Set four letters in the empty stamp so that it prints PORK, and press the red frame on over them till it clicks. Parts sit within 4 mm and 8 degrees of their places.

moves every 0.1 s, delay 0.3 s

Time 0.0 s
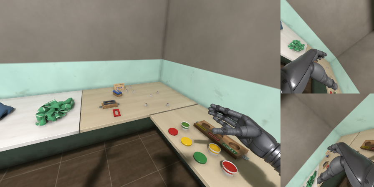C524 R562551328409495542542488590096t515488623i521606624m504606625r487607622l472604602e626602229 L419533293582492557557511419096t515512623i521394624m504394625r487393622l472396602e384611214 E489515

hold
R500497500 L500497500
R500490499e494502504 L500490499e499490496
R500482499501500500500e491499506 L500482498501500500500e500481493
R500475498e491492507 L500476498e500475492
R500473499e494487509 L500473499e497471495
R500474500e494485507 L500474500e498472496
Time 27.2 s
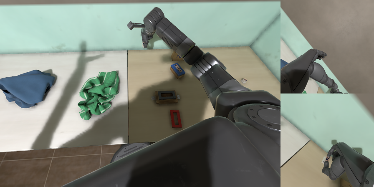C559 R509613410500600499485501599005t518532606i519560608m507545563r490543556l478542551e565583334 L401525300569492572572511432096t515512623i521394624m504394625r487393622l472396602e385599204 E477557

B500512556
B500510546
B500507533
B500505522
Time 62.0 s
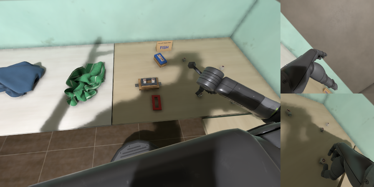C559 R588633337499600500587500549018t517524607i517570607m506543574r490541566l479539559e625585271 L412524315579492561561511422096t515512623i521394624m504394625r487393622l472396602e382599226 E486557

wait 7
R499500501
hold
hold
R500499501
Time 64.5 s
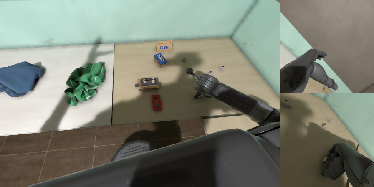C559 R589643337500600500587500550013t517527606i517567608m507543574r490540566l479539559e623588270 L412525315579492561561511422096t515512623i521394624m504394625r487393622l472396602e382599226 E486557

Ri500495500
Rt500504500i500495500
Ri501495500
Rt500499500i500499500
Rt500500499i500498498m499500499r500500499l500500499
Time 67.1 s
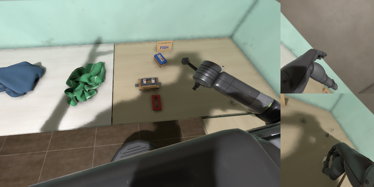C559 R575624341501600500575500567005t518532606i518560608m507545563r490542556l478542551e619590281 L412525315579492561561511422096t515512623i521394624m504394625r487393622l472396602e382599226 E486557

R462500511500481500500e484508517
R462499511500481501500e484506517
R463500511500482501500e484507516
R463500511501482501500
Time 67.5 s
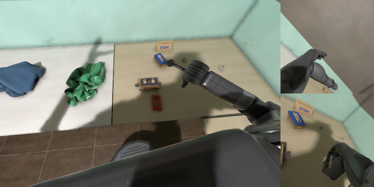C559 R559624346502600501554499584005t518532606i518560608m507545563r490542556l478542551e611595288 L412525315579492561561511422096t515512623i521394624m504394625r487393622l472396602e382599226 E486557

R463499511501481500500
R464499510501481500500
R463499510500481500500
R463501510500482501500
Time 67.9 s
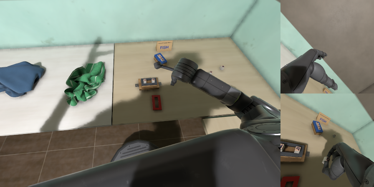C559 R544624350501600501530499595005t518532606i518560608m507545563r490542556l478542551e604598294 L412525315579492561561511422096t515512623i521394624m504394625r487393622l472396602e382599226 E486557

R463502511500482501500
R467504510501485501500
R474506508501490500500
R483510505500495500500
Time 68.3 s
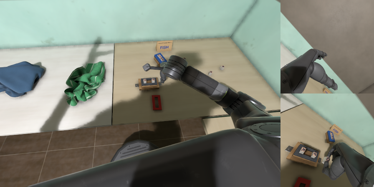C559 R528625354501600501504499600005t518532606i518560608m507545563r490542556l478542551e596600300 L412525315579492561561511422096t515512623i521394624m504394625r487393622l472396602e382599226 E486557

R490514502
R495513501500499501500
R498509500
R500504500
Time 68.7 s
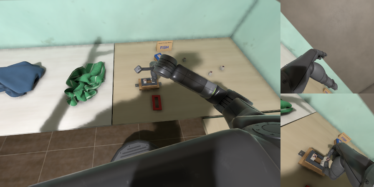C559 R519628357501600502491498600005t518532606i518560608m507545563r490542556l478542551e591602302 L412525315579492561561511422096t515512623i521394624m504394625r487393622l472396602e382599226 E486557

hold
hold
hold
Rt499503498r500501500
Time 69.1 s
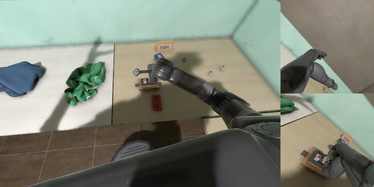C559 R517631357500600502490498599005t518532606i518560608m507545563r490542556l478542551e591603301 L412525315579492561561511422096t515512623i521394624m504394625r487393622l472396602e382599226 E486557

hold
R500500500
hold
hold
hold
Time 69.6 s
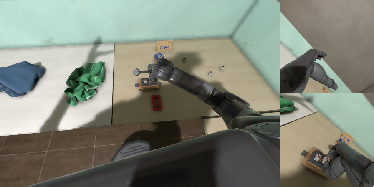C559 R518631357500600502490498600005t518532606i518560608m507545563r490543556l478542551e591603301 L412525315579492561561511422096t515512623i521394624m504394625r487393622l472396602e382599226 E486557

hold
hold
R502499500
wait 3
R501503500500498500500
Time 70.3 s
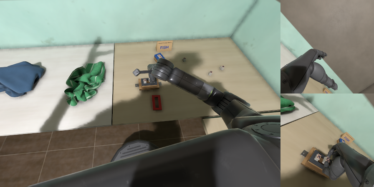C559 R518631357500600502490498600005t518532606i518560608m507545563r490543556l478542551e591603301 L412525315579492561561511422096t515512623i521394624m504394625r487393622l472396602e382599226 E486557

R501506500500497500500e506497498
R501507500
R501506500
R501504500
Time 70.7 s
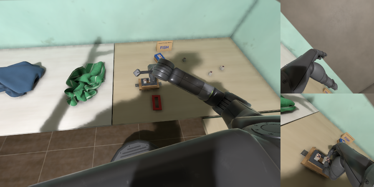C559 R518633357500600502488498599005t518532606i518560608m507545563r490543556l478542551e592602301 L412525315579492561561511422096t515512623i521394624m504394625r487393622l472396602e382599226 E486557

hold
hold
R501502500
R502504500
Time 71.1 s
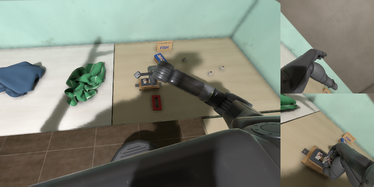C559 R518635358500600502488498599005t518532606i518560608m507545563r490543556l478542551e592603300 L412525315579492561561511422096t515512623i521394624m504394625r487393622l472396602e383600226 E486557

R503504500
R503502500t499502499i501496498
Rt500501499i500498499
Rt500499500i500501500
R502500501t500498500i500501500
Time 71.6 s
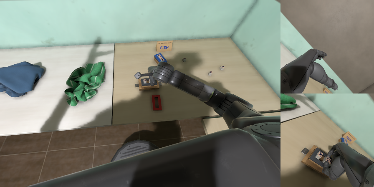C559 R518636357500600502488498599005t518532606i518560608m507545563r490543556l478542551e593603300 L412525315579492561561511422096t515512623i521394624m504394625r487393622l472396602e383600226 E486557

Rt500497500i500502500
Rt500497500i500503500
Rt499496500i499504500
Rt499498500i499504500m500499505r500500503l500500502
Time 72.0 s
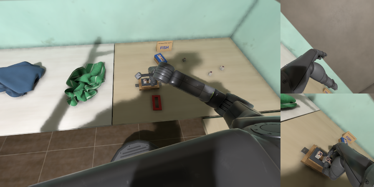C559 R519636358500600502488498599008t518530606i518562608m507545563r490543556l478542551e593603300 L412525315579492561561511422096t515512623i521394624m504394625r487393622l472396602e383600226 E486557

Rm500499506r500499504l501498505
Rt500501500m500500506r500496505l501497506
Ri500500499m500500506r500498505l500499503
Rm500499505r500500504l500500502
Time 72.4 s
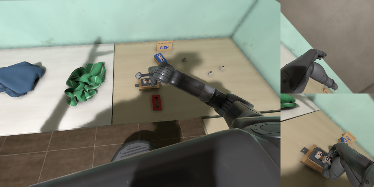C559 R519636358500600502488498599013t517527606i517566608m507544567r490543559l478542553e593603300 L412525315579492561561511422096t515512623i521394624m504394625r487393622l472396602e383600226 E486557

Rm500499504r500501503l500500502
Rr500500502
R503493500r500500502
R508481502r500499501l500500501
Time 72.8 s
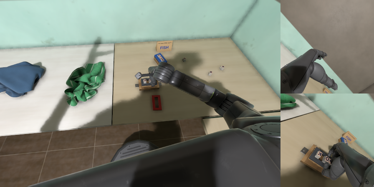C559 R519636358500600502488498599012t517528606i517566607m507543573r490541564l478540557e593603300 L412525315579492561561511422096t515512623i521394624m504394625r487393622l472396602e382600226 E486557

R520472506
R535471509
R547477512l501499501
R554487514
